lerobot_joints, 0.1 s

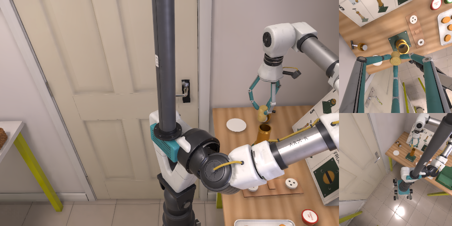R joints 132 36 -99 106 -57 95 69, 392 -58 274, 1 1 -100, -100 0 -1, 30, tips 0 -22 199, 19 11 199, -18 11 199. Torso joints 325. Base. Camera -338 -556 985, 40 65 -65, 81 -58 -7
{"j1.pos": 131.8, "j2.pos": 35.7, "j3.pos": -98.9, "j4.pos": 105.8, "j5.pos": -56.6, "j6.pos": 94.7, "j7.pos": 69.3, "grip.pos": 17, "thumb_x.pos": 0.0, "thumb_y.pos": -21.5, "thumb_z.pos": 199.3, "index_x.pos": 18.8, "index_y.pos": 10.5, "index_z.pos": 198.7, "middle_x.pos": -18.1, "middle_y.pos": 10.8, "middle_z.pos": 199.3, "t1.pos": 325.4, "forward.pos": 0.0, "left.pos": 0.0, "turn_left.pos": 0.0}

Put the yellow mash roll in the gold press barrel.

{"j1.pos": 131.8, "j2.pos": 40.7, "j3.pos": -98.3, "j4.pos": 109.5, "j5.pos": -56.9, "j6.pos": 96.5, "j7.pos": 65.6, "grip.pos": 9, "thumb_x.pos": 0.0, "thumb_y.pos": -17.7, "thumb_z.pos": 198.3, "index_x.pos": 13.8, "index_y.pos": 7.7, "index_z.pos": 197.3, "middle_x.pos": -13.1, "middle_y.pos": 7.6, "middle_z.pos": 198.0, "t1.pos": 326.1, "forward.pos": 0.1, "left.pos": 0.0, "turn_left.pos": 0.0}
